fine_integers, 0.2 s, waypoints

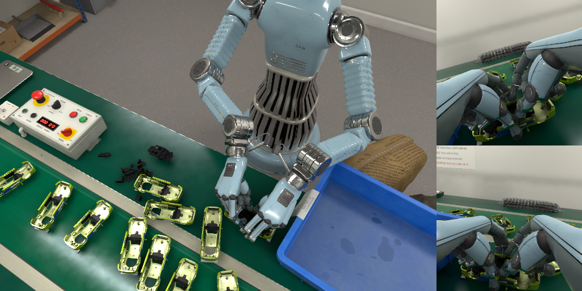R 775 142 58, 5 57 -82, 100 0 6, 6, tips 14 67 128, 16 110 129, 6 69 81, -9 63 72, -21 60 63. L 776 161 35, 6 -42 -90, -100 -3 -5, 50, tips 15 -54 128, 25 -119 128, 7 -120 127, -10 -64 58, -22 -63 51. Camera 1111 255 898, -49 -29 -82, -49 87 -1
77544,14200,5770,-18758,-19093,-6540,635,1359,6670,12820,1596,11007,12860,649,6903,8113,-943,6294,7181,-2099,6046,6282,77576,16078,3550,20148,-19841,5012,4953,1540,-5364,12766,2520,-11939,12763,661,-11996,12740,-962,-6433,5757,-2155,-6286,5098

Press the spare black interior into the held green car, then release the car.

77564,12006,5690,-19272,-19555,-5829,699,1421,6719,12600,1609,11006,12763,665,6852,8061,-960,6301,7191,-2034,6052,6284,77616,16100,3497,20180,-19841,5013,3424,1611,-6925,12671,2434,-10767,12593,625,-10639,12485,-990,-6473,5727,-2118,-6202,5143
